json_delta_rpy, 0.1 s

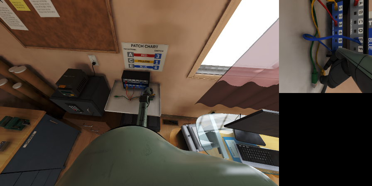R 616 -300 17, 8 -72 -69, 99 12 0, 12, tips 19 34 149, 20 78 150, 8 52 89, -13 48 80. Head -15 54. Camera 101 -19 826, 57 -16 -81, -26 -96 0

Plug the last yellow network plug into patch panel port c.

{}
